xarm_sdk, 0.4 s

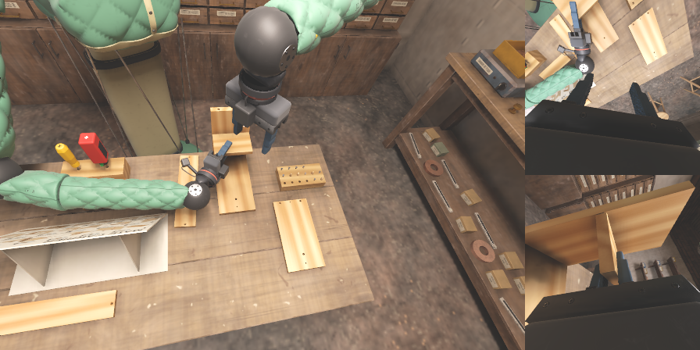R 506 108 158, -51 86 0, 0 0 100, 16. L 693 45 448, 1 0 -100, 96 29 1, 66. Base. Camera 950 -182 868, -35 39 -85, 58 80 13
right.set_servo_cartesian([506.0, 108.2, 158.0, 89.7, 0.1, -149.5])
right.set_gripper_position(120)
left.set_servo_cartesian([693.0, 45.3, 448.4, 179.6, 0.1, 106.9])
left.set_gripper_position(507)
base.move(0.0, 0.0, 0.0)

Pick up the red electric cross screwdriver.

right.set_servo_cartesian([506.3, 107.6, 158.6, 88.8, -0.3, -150.0])
right.set_gripper_position(0)
left.set_servo_cartesian([617.3, -14.7, 420.3, 179.7, 0.1, 79.9])
